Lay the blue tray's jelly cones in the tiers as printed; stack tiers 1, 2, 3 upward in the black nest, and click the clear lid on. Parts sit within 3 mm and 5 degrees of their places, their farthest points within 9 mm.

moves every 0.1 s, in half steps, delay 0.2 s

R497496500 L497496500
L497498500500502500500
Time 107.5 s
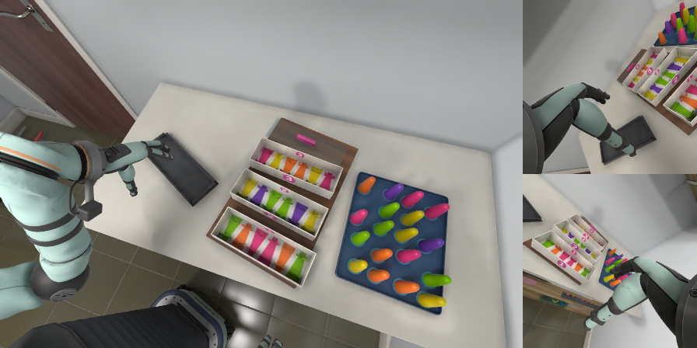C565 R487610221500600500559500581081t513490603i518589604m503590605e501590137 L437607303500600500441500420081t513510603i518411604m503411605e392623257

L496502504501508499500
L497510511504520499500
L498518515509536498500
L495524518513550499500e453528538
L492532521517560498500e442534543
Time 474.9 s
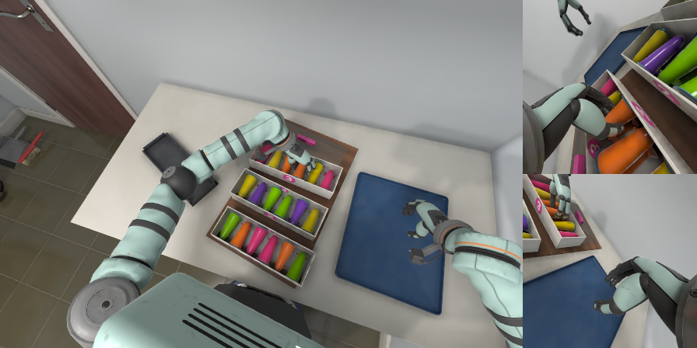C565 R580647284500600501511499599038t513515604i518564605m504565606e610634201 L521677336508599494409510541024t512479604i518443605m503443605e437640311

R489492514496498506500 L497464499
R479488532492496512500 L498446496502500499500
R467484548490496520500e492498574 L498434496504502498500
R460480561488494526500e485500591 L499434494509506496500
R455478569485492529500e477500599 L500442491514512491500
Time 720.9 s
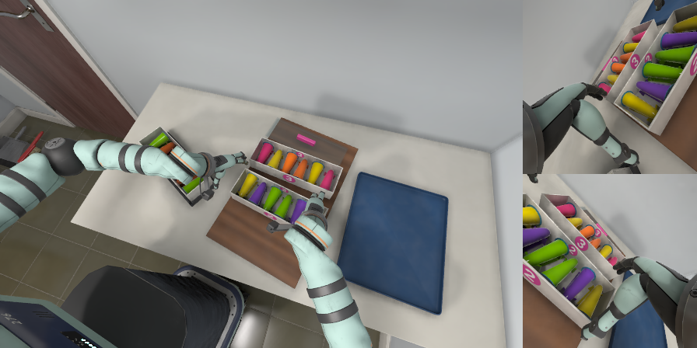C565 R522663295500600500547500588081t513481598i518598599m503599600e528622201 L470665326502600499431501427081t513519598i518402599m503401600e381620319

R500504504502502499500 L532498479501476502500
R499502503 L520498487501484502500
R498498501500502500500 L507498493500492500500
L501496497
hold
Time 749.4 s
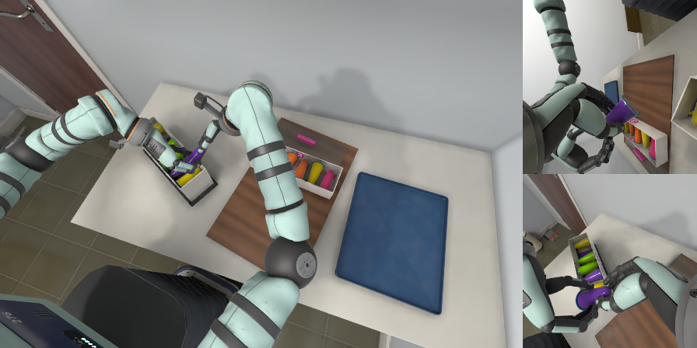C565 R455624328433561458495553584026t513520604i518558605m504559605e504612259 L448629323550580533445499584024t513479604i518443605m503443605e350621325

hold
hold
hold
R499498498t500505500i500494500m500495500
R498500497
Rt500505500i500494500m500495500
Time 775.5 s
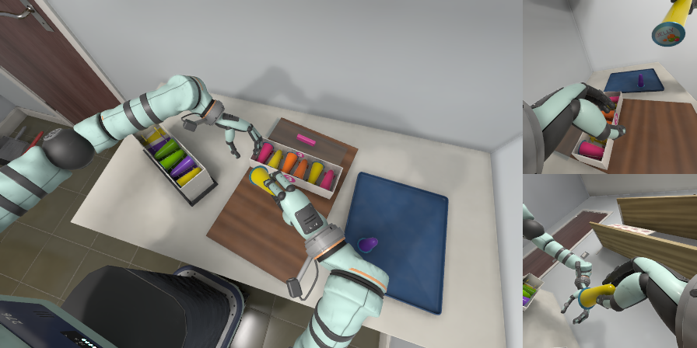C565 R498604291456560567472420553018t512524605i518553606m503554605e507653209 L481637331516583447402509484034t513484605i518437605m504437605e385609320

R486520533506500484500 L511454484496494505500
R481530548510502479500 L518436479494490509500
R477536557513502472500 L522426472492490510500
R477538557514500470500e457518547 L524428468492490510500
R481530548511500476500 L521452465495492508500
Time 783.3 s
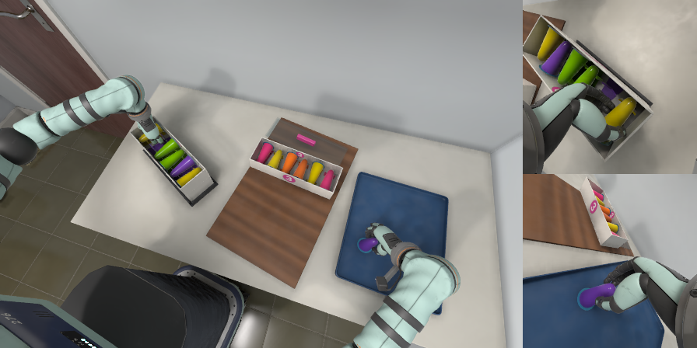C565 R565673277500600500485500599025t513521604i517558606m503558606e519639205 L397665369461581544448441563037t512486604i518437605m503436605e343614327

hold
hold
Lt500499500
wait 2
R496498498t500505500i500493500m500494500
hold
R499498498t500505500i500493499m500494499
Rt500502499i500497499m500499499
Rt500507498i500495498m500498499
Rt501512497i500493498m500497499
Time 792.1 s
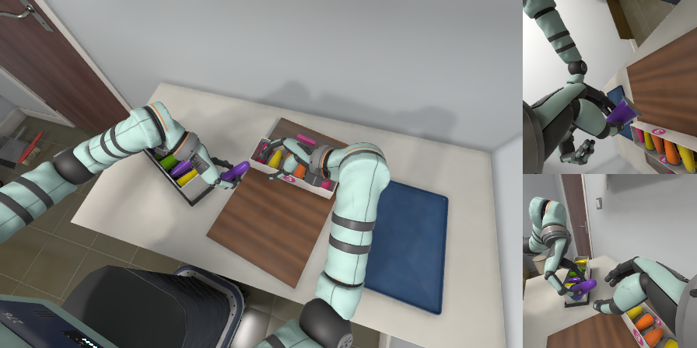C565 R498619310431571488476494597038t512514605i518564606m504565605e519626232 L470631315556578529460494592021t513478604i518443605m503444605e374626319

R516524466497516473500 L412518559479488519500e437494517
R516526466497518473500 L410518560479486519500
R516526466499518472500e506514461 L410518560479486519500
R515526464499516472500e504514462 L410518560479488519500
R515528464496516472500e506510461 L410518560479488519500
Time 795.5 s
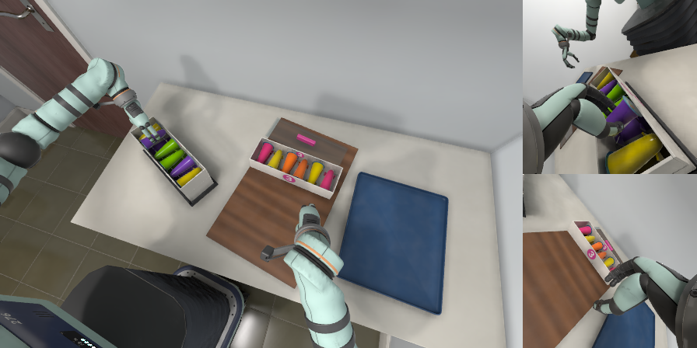C565 R516645283500600500526500597038t512514605i518564606m504565605e522635196 L403660360505599487429513569021t513478604i518443605m503444605e344619325

L499506498
Lt501487497m500504499
hold
hold
hold
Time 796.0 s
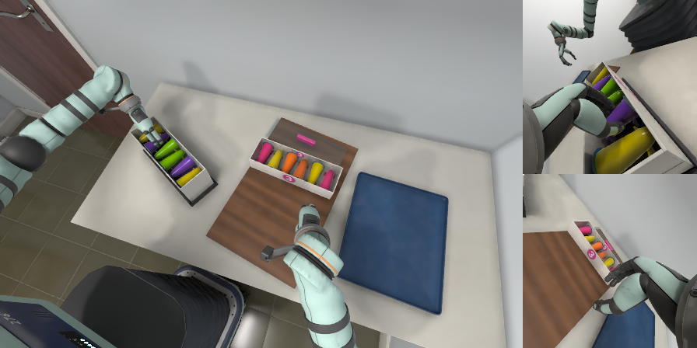C565 R515645283500600500526500597038t512514605i518564606m504565605e522635196 L403663361505599487429513569021t514479605i518444605m504445606e345620325

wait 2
Lt498507500i500497500m500497500
Lt498508500
Lt498508500i499497500
Lt498507500i499496500m500496500
L498494497t499500500i500497500m500496500
Lt500497500m500497500
hold
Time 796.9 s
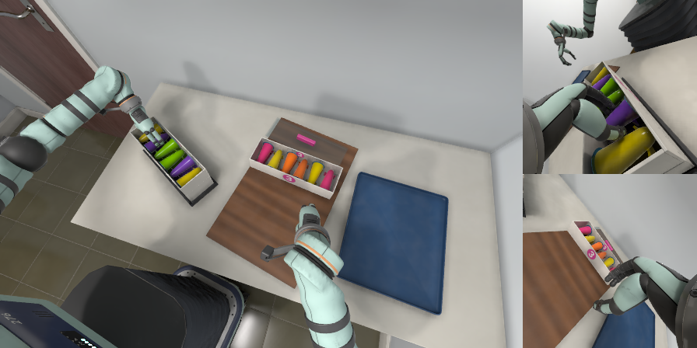C565 R516645283500600500526500597038t512514605i518564606m504565605e522635196 L403664361505599487429513569034t512487605i517440605m504441606e345621325

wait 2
L499496498
L499490498
L497478499
L497464502
L498446501
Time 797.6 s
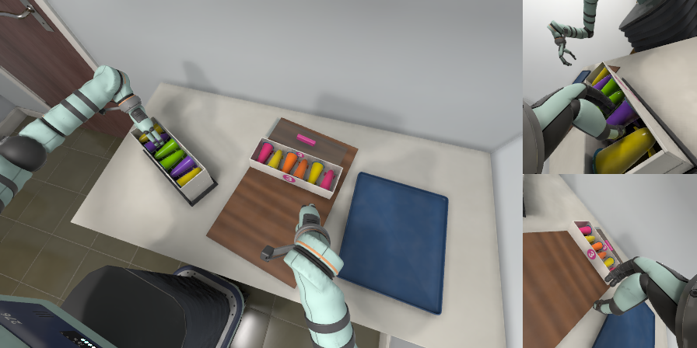C565 R516645283500600500526500597038t512514605i518564606m504565605e522635196 L403662361505599487429513569033t512484605i517439605m504439606e344620325

L498434501
L497440499
L499456498
L499472498
L499486498
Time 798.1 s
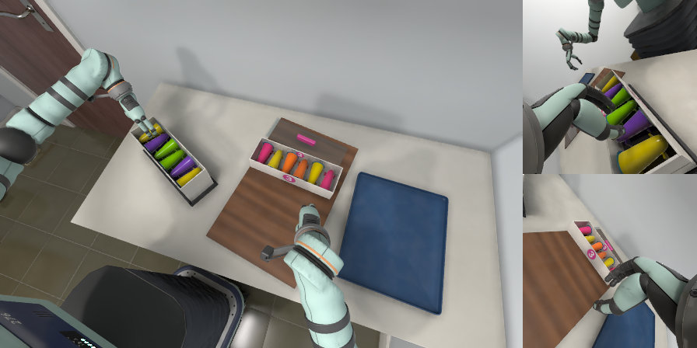C565 R516645283500600500526500597038t512514605i518564606m504565605e522635196 L402648361505599487429513569033t512484605i517439605m504439606e343613327

hold
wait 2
Lt500501500i500497501
Lt500512501i501485500m500492500
Lt500528498i501468495m500478498
Lt500537491i500461488m500464492
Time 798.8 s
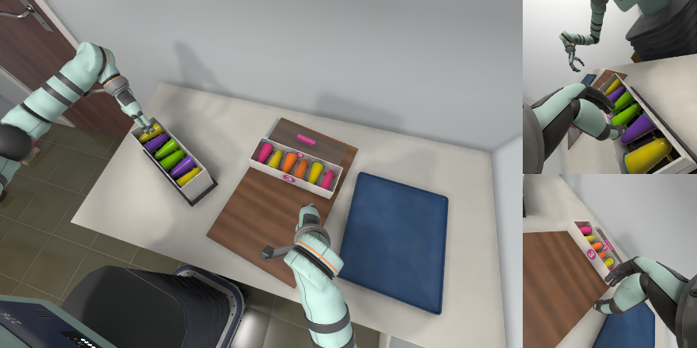C565 R516645283500600500526500597038t512514605i518564606m504565605e522635196 L402646361505599487429513569034t512484605i517437606m504439606e343612327

Lt501535485i500466485m500461487
Lt499522487
Lt501512491
Lm500493495
hold
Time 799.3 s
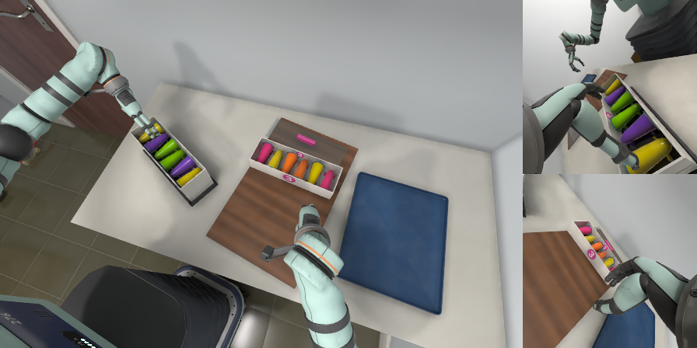C565 R516645283500600500526500597038t512514605i518564606m504565605e522635196 L402646361505599487429513569081t512527594i518392591m503394594e343612327

Rt500498500i500503500 Lt500501498i500499499
Rt500488501i500515499m500508500
Rt500472497i500531493m500524497
Rt499463490i500537487m500533492
Rt499467485i500531485m500536486
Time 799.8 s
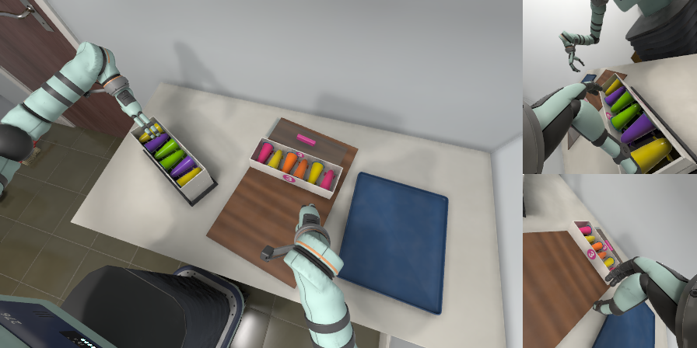C565 R516645283500600500526500597050t512508605i518573605m504569605e522635196 L402646361505599487429513569081t513531589i518390590m503389591e343612327

Rt500479487i500518489
Rt501490492m500514492
Rt501496495i500503498
Rt501498498
Re509484496
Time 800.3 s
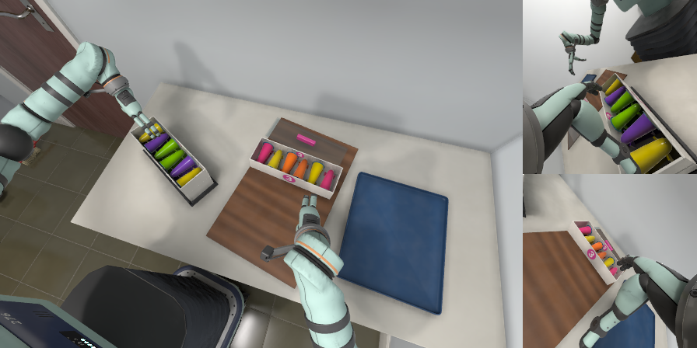C565 R516645283500600500526500597081t512470591i518609590m504609592e522635196 L402646361505599487429513569081t513531589i518390589m503389590e343612327

Re525450484
Re533422477
R499496498e532412479
Re526412485
Re520416490
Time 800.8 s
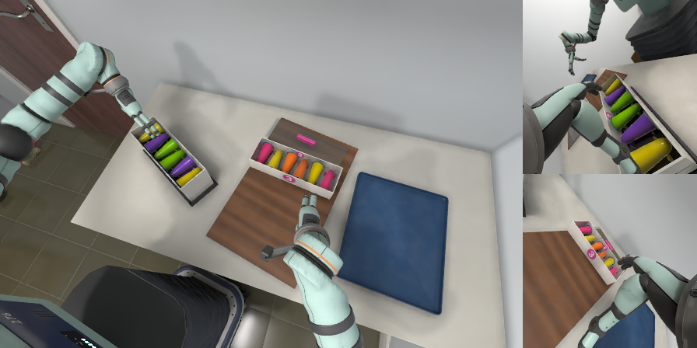C565 R516645283500600500526500597081t513469589i518610589m504610591e528620191 L402646362505599487429513569081t513531589i518390589m503389590e343612327

R499496498e511432495 L497496499
Re504466500
hold
hold
Ri500499501 Lt500500501i500501501m500501501
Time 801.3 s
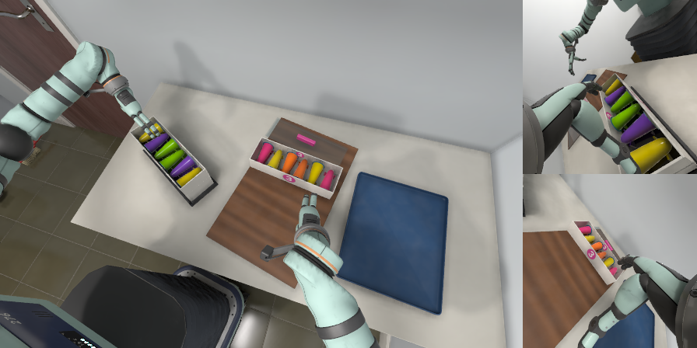C565 R516645283500600500526500597081t513469589i518610590m504610591e531605189 L402646362505599487429513569081t513531589i518390589m503389590e343612327

Rt500506505i500494505m500494505 L499496498500496500500t500494506i500506505m500506505
R498496501t500511508i500488509m500488509 L497496499500492500500t500489509i500512509m500512509
R499496506500502500500t500508507i500499500m500499500 L496498498501484502500t500493506i500501500m500501500
R498498508500504500500t500503501i500499500m500500499 L496498500501476502500t500497501i500501500m500500499
R498498508502504499500t500497499i500497503m500496503 L494498502501470502500t500502498i500503502m500503502
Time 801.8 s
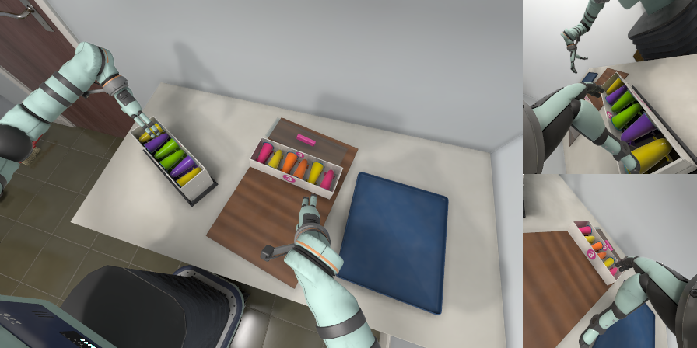C565 R516645284500600500526500596081t513477596i518602596m504603597e531606190 L402646362505599488424512564081t512523596i518398596m503397597e341612327

R499496510502504499500t500502502i500497503m500496504 L494498502502466503500t500499501i500503503m500504504
R498496511500506500500t500499500i500496503m500496503 L494496502502464503500t500500501
R498496511t500502500i500496502m500497502 L497496502501464502500t500499501i500504503m500504503
R499496510500504500500t500502501 L497498502501464502500t500498501m500503502
R500496512500506500500t500503502i500499500m499500500 L495498503502464503500t500497502i500503502
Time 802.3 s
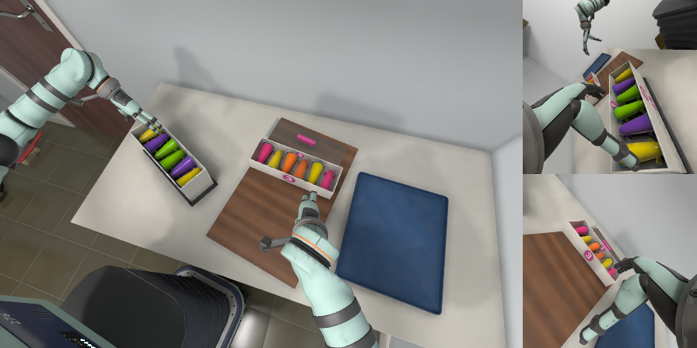C565 R515645287500600500530500595081t513477596i518600598m504601599e531608194 L401646363506599491408509537081t512523596i518399597m504399599e331614324

R499498513500506500500t500503501i500498501m500499500 L494498502502464503500t500498501i500502501
R498498511501504497500t499500500i500500501 L496498500501464502500t500495502i500504502m500503501
R498496511502504499500t500501500i500501499 L497496502501464502500t500499500i499500500m500501500
R499496510500504500500t500505502i500498500m500498501 L497496502502464503500t500498501i500502501m500501501
R499498510500506500500t500501500i500499500m500501500 L495498503502464503500t501501500i500498499m500499500
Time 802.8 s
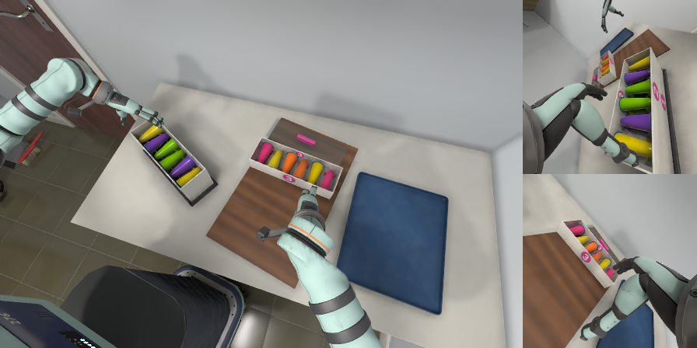C565 R515645291500600500535500594081t513480598i518598599m503599599e531610198 L400646364505600494400506503081t513518598i518404600m504403600e322614321

R498498511500506500500t500504502i500496502m500499500 L495498503502464503500t500501500
R499496513500504500500t500506503i500494503m500498500 L497498502501464502500
R500496512500504500500t500508504i500494503m500497501 L496498500501464502500
R499498510502504499500t500496499i500504499m500501501 L496498500502464503500
R498496511502506499500i500506498m500502500 L497496502500464504500
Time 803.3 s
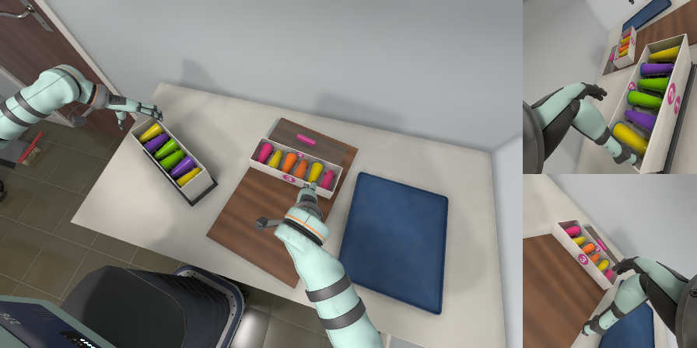C565 R516645294500600499539501592081t513487601i518592601m503597600e531611203 L399646365504600497405503469081t512519599i518402599m504402600e316612319

R499496510500506500500t500493497 L497496502500466504500
R499498510500504500500 L495496503502466503500
R499498510500504500500 L497498502502468503500
R498496508500504500500 L498496501501472502500
R499496506 L498496501501480502500
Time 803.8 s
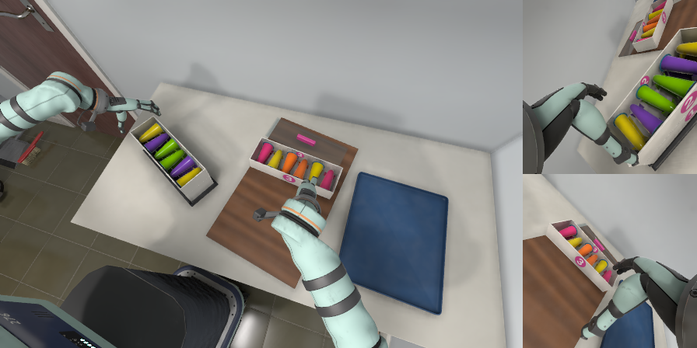C565 R515645298500600500543500590081t513481599i518598599m503599600e531612207 L399646367501600499420500440081t512519599i518402599m504402600e314609319

L497498499501488502500
hold
hold
hold
B501496500
B504484500
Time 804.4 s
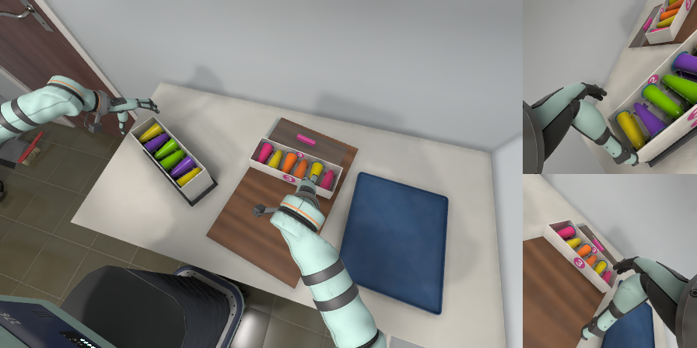C565 R515645299500600500544500590081t513481599i518598599m503599600e530613208 L398647367500600500427500432081t512519599i518402599m504402600e315608319

B507471499
R514504496501502502500 B508465499
B506470500
B503484500
hold
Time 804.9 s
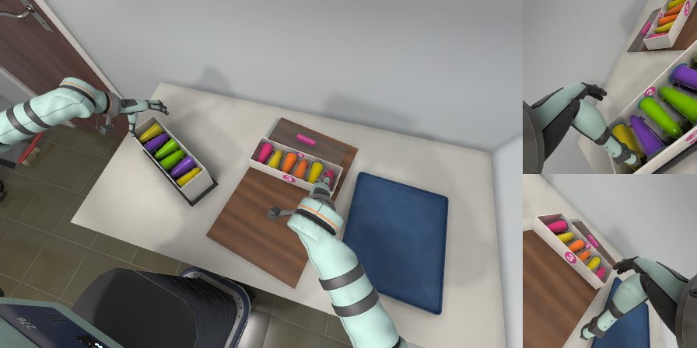C565 R529646296500600500545500589081t513481599i518598599m503599600e544613205 L412647364500600500427499432081t512519599i518402599m504402600e329608316

hold
R483490504
hold
hold
hold
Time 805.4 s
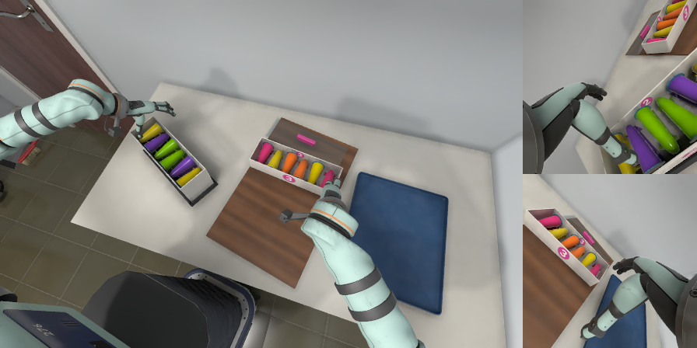C565 R528645296501600500545500589081t513481599i518598599m503599600e545613205 L411647364501600499427500432081t512519599i518402599m504402600e329608316

hold
hold
hold
hold
R501496497 L501494497
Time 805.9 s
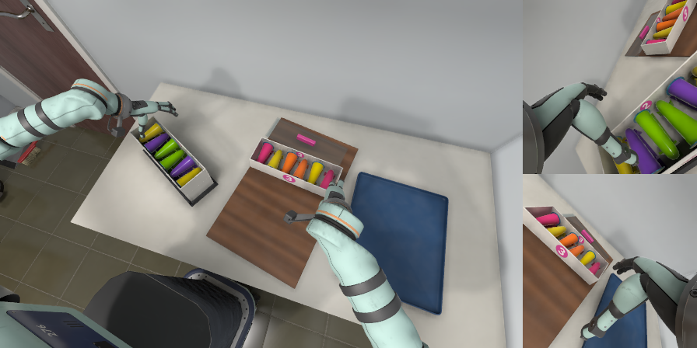C565 R530645295500600500545500589081t513481599i518598599m503599600e545613204 L413647363500600500427500432081t512519599i518402599m504402600e329608316

R501494497e503506505 Le502506506
Re507512507 Le501514509
Re510514508 Le500518512
R500496500e510512508 Le500516512
Re508514509 L499496498e501514509
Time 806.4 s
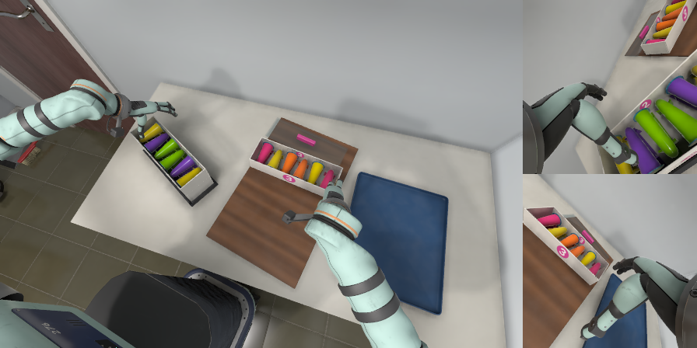C565 R530645295500600500545500589081t513481599i518598599m503599600e546614205 L413646363500600500427500432081t512519599i518402599m504402600e329610317

R501496497e504510507 L499496498e503510508
R498496497e502508506
Re500504504
hold
hold
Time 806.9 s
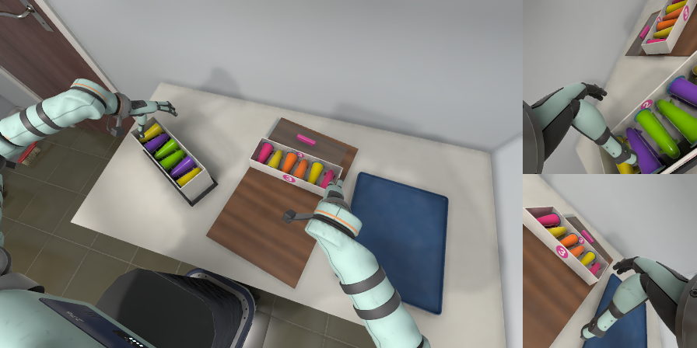C565 R530645295500600500545500589081t513481599i518598599m503599600e548616206 L413646363500600500427500432081t512519599i518402599m504402600e328612318

hold
R501500502 L509500496
R502504506 L523502495500498500500
R505508516 L544506491500494500500
R506512525 L563510488500490500500
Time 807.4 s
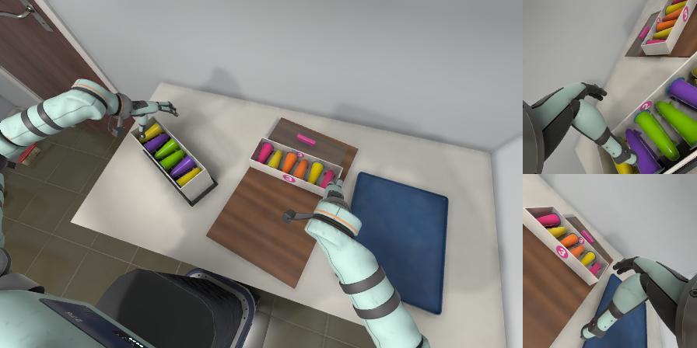C565 R530646296500600500545500589081t513481599i518598599m503599600e547617207 L415647363500600500427500432081t512519599i518402599m504402600e331613319

R508518531 L581512486500490500500
R509520532 L590514485502488499500
R510520534 L593516483502488499500
R509518537 L595514482502488499500
R508520535 L596514483502488499500
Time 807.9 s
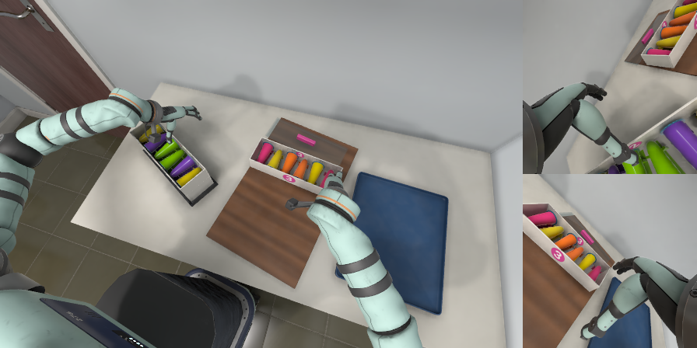C565 R533651305500600500545500589081t513481599i518598599m503599600e545622214 L438651360500600499434499424081t512519599i518402599m504402600e350618326

R508520535 L596514483500488500500
R508520535 L593516483500488500500
R508520535 L593516483502488499500
R507518536 L595516484502488499500
R507518536 L595514484502488499500
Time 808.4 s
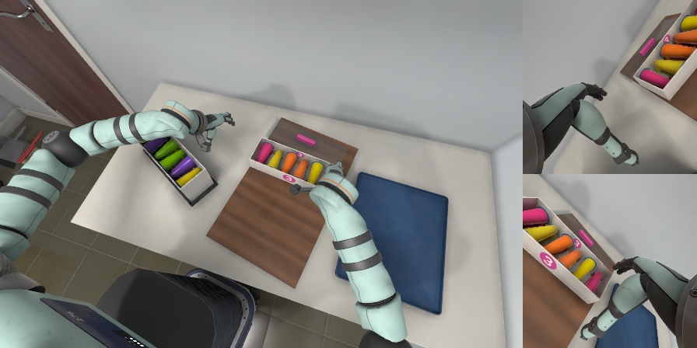C565 R536658315500600500545501589081t513481599i518598599m503599600e542627223 L465656356499600499444499417081t512519599i518402599m504402600e378621327

R509518537 L593516483501488497500
R508520535 L589516483501488497500
R506518532 L574520486502490499500
R506512527 L555524489502492499500
R502506518 L532520494
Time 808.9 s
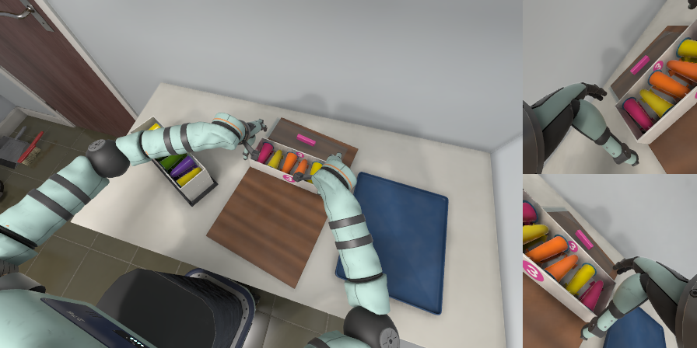C565 R539664326500600500545501589081t513481599i518598599m503599600e538630231 L490662352499600500453499412081t512519599i518402599m504402600e405621318

R498502511 L513512499
R498498504 L502506499
hold
hold
hold
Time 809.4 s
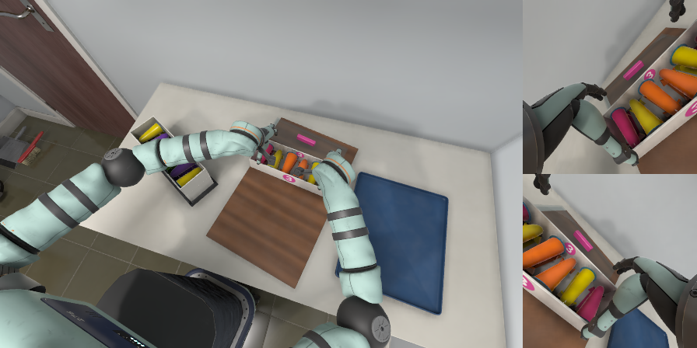C565 R539665329500600500545500589081t513481599i518598599m503599600e536630234 L495665351500600500455500411081t512519599i518402599m504402600e410621314

hold
hold
L494496499
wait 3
R497502499500498500500 L497502499
R497508499 L496508500
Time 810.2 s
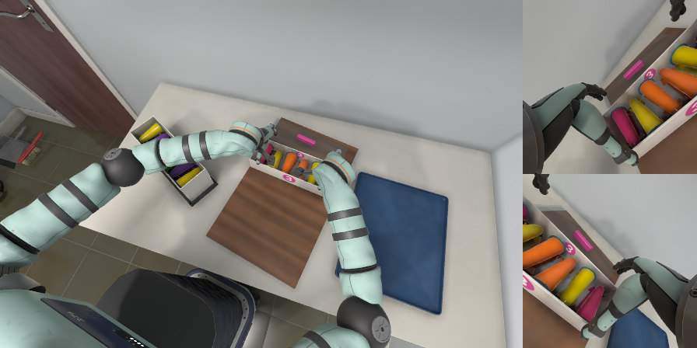C565 R539665329500600500545500589081t513481599i518598599m503599600e536630234 L495665351500600500455500411081t512519599i518402599m504402600e410621314

R497518502 L496518500
R497526502 L497524499
R497528499 L496528498500498500500
R499526498 L494528499
R497520499 L496520498
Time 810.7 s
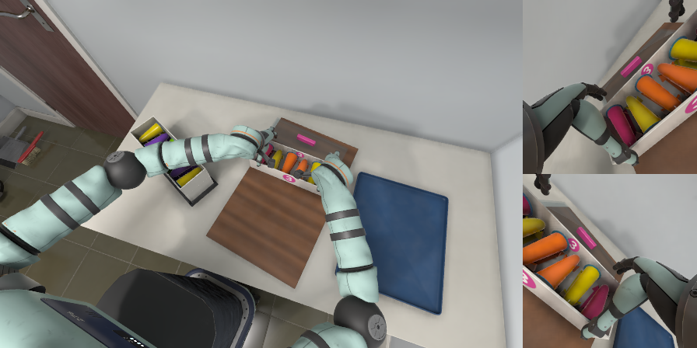C565 R539672329500600500544500590081t513481599i518598599m503599600e535633234 L495672351500600500455500411081t512519599i518402599m504402600e411624313

R496512498 L496512498
hold
hold
R497496499
hold
